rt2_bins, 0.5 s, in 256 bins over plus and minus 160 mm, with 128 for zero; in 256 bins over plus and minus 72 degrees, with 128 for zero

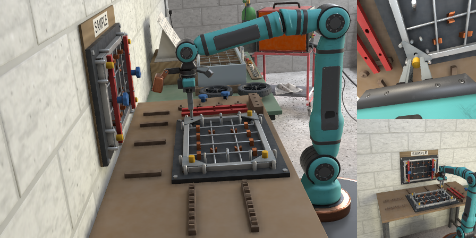R 580 53 100, 0 0 -100, -9 100 0, 18. Camera 380 1728 663, 14 -93 -34, -99 -12 -8

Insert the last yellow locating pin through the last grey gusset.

0 129 127 116 128 127 128 254
